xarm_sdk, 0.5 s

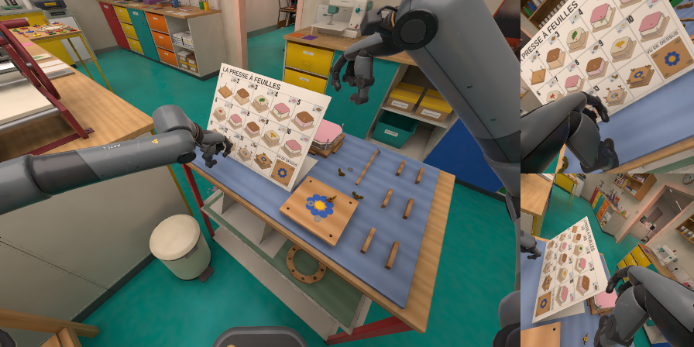R 561 -199 315, 1 1 -100, 98 17 1, 25, tips 17 18 107, 27 75 109, 6 44 75, -13 40 67. L 615 133 70, 1 -1 -100, -87 50 -2, 16, tips 17 -24 108, 26 -69 109, 6 -44 75, -13 -40 67. Base. Head 0 47. Camera 130 -1 520, 68 -1 -73, -1 -100 0
right.set_servo_cartesian([560.6, -198.8, 315.1, 179.7, -0.3, 100.1])
right.set_gripper_position(221)
right.move_thumb(17.1, 18.1, 107.4)
right.move_index(26.5, 75.1, 109.3)
right.move_middle(5.6, 44.0, 74.5)
right.move_ring(-13.1, 39.9, 66.8)
left.set_servo_cartesian([614.6, 133.1, 69.8, -179.1, -0.3, -120.1])
left.set_gripper_position(138)
left.move_thumb(17.1, -24.2, 107.6)
left.move_index(26.0, -68.8, 108.7)
left.move_middle(5.6, -43.8, 74.6)
left.move_ring(-13.1, -40.1, 66.6)
base.move(0.0, 0.0, 0.0)
head.move(-0.5, 46.9)

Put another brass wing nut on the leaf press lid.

right.set_servo_cartesian([560.7, -198.9, 314.9, 179.7, -0.2, 100.1])
right.set_gripper_position(220)
right.move_thumb(17.2, 18.0, 107.4)
right.move_index(26.4, 75.1, 109.2)
right.move_middle(5.6, 43.7, 74.1)
right.move_ring(-13.1, 39.9, 67.0)
left.set_servo_cartesian([693.5, 232.6, 55.0, -179.5, 0.0, -120.2])
left.move_thumb(17.0, -24.2, 107.6)
left.move_index(25.5, -69.0, 108.7)
left.move_middle(5.6, -43.8, 74.7)
left.move_ring(-13.2, -40.2, 67.2)
head.move(-0.3, 46.9)
